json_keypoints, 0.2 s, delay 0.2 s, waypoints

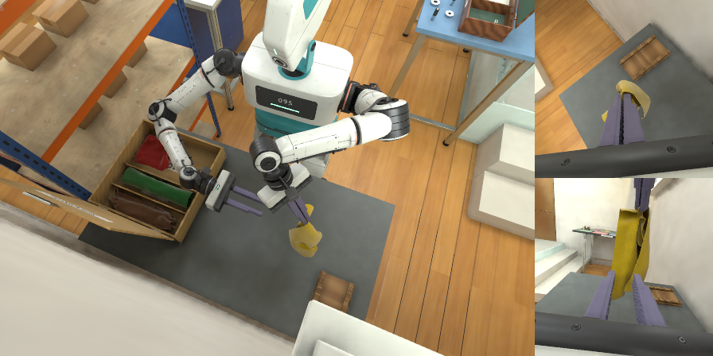R 463 33 1018, 4 100 -9, 100 -4 0, 30. L 488 174 1150, 14 47 -87, 85 -50 -14, 2. Base. Camera 752 183 1983, -37 -16 -91, -35 94 -2
{"right": {"points": [458.2, -86.9, 1028.6, 437.6, 33.5, 1018.1, 487.5, 31.7, 1018.2]}, "left": {"points": [471.8, 117.3, 1254.3, 498.0, 168.4, 1148.4, 478.8, 179.7, 1151.5]}, "base": [0.0, 0.0, 0.000]}

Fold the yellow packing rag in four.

{"right": {"points": [450.6, -99.3, 1064.0, 429.2, 21.3, 1059.9, 479.1, 19.8, 1059.9]}, "left": {"points": [470.4, 117.6, 1254.7, 496.5, 169.1, 1149.0, 479.6, 179.4, 1151.8]}, "base": [0.0, -0.1, 0.000]}
